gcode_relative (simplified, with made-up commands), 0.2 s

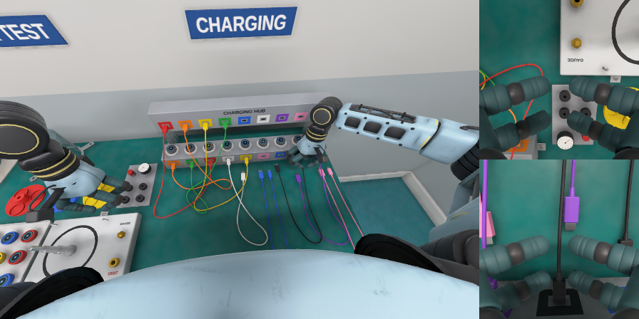R 401 -268 815, -19 5 -98, 0 100 5, 14, tips 19 -15 109, 19 15 109, -19 16 109, -19 -16 109. L 268 302 945, -20 0 -98, 0 100 0, 14, tips 19 15 109, 19 -15 109, -19 -15 109, -19 15 109. Base. Head -6 57. Camera 122 -7 1332, 53 -5 -84, -10 -100 0

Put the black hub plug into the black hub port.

T1 G91 G1 X-1.2 Y0.4 Z0.6 A0.0 B0.0 C0.0 S14.7
T2 G91 G1 X0.0 Y0.0 Z0.0 A0.0 B0.0 C0.0 S13.8
